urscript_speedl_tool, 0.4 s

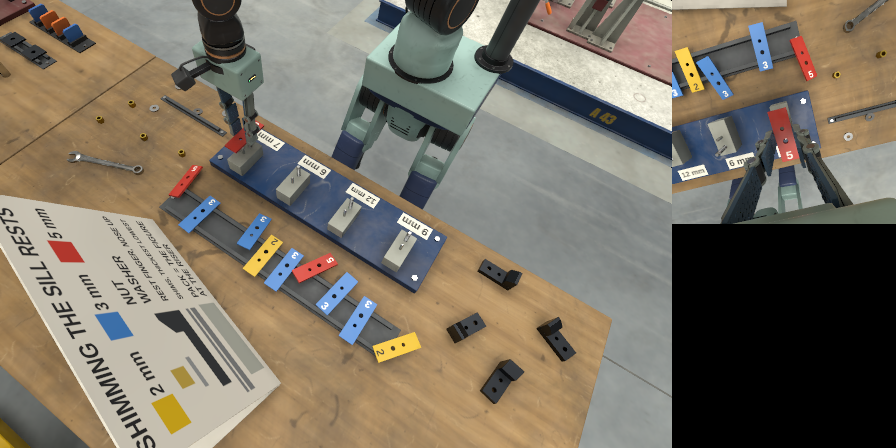R -145 573 510, 0 100 -1, -84 0 55, 29. Base. Camera 689, 7 88 47, 100 -8 0

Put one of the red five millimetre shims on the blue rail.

speedl(in_tool([0.002, 0.001, 0.020, 0.00, 0.00, 0.00]), a=5)
rq_move(210)
set_base([0.000, 0.000, 0.000])
